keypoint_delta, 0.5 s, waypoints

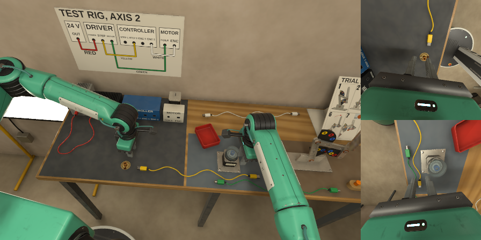R 265 731 399, 0 100 -1, -7 1 100, 26. L -159 762 439, -2 100 0, -18 0 -98, 26. Base. Camera 863, 3 79 62, 100 -4 0

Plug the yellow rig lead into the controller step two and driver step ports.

R575555475498499499509500499 L541531469507499498497499499 B500500500
